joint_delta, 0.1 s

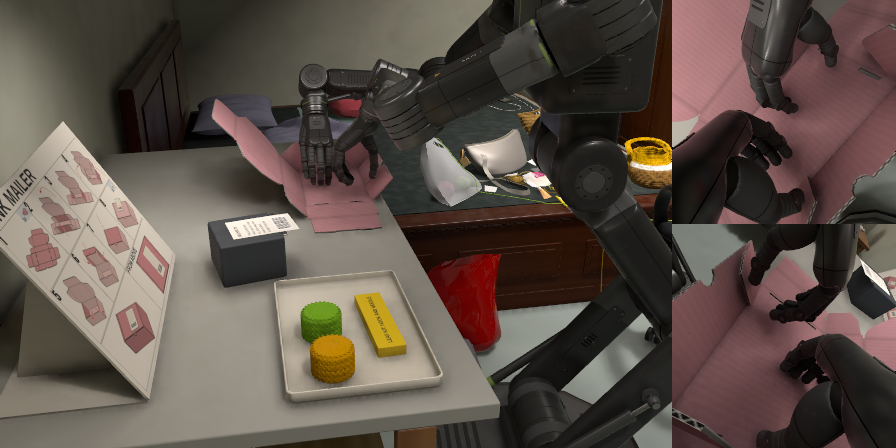R joints 34 34 -21 71 77 -94 -88, 454 -282 817, 1 1 -100, -12 99 1, 68, tips 15 5 124, 21 88 125, 4 88 125, -13 89 121, -27 91 109. L joints 60 -13 -88 76 34 -88 82, 368 -195 843, -21 3 -98, -97 10 21, 34, tips 15 -23 124, 21 -72 125, 4 -72 125, -12 -73 122, -28 -75 109. Torso joints 340. Base. Camera 354 1215 1333, 5 -92 -40, -100 -4 -3

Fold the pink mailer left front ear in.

R497495494484494506490499t498503500i500500500m500502502r500499500 L539504525517533473490501t501501500i500500500m500500500r500500500l500500500 B500500500
